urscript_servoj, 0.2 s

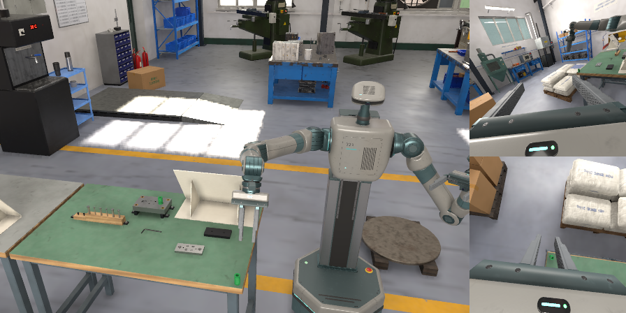R joints 98 41 -77 53 78 -83 11, 847 -461 1152, 43 0 -90, -1 -100 0, 36. L joints 6 34 46 143 -80 77 -18, 442 318 1184, 71 -70 -7, -71 -70 -13, 128. Torso joints 714. Base. Camera 1914 -299 2002, -88 -17 -44, -19 98 -1
servoj([1.7130, 0.7070, -1.3409, 0.9166, 1.3679, -1.4573, 0.1996]) # right
rq_move(184) # right
servoj([0.1001, 0.5915, 0.8106, 2.4872, -1.3980, 1.3484, -0.3121]) # left
rq_move(0) # left
set_torso([0.714])
set_base([0.000, 0.000, 0.0000])

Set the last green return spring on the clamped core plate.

servoj([1.7034, 0.7144, -1.3469, 0.9428, 1.3507, -1.4535, 0.2608]) # right
set_base([0.000, 0.000, -0.0004])
